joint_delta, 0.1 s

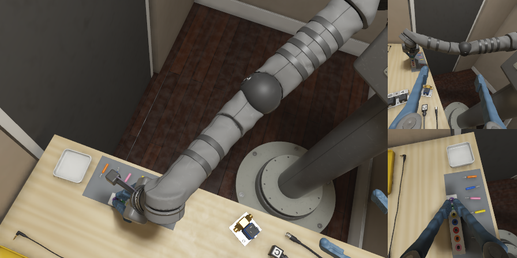R joints 57 -4 -26 40 140 101 39, 758 -193 40, 32 -38 -87, -77 -64 0, 5. L joints 22 41 -3 127 -102 96 -54, 405 124 320, 6 -93 -37, -98 -12 14, 124. Camera 740 19 906, -27 -31 -91, -85 52 8

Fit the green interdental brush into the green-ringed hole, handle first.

R499499501497500495503495
